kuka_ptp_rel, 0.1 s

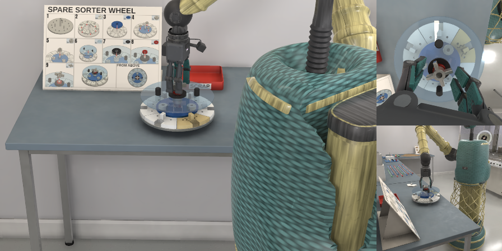R joints 137 21 28 105 -47 -51 7, 731 -160 130, -1 -1 -100, -58 81 0, 68. Torso joints 617. Base. Camera -723 932 958, 69 -54 -47, -61 -79 2

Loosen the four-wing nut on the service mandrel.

PTP_REL {A1 1.19, A2 -2.44, A3 -2.52, A4 0.10, A5 3.78, A6 1.76, A7 9.75}
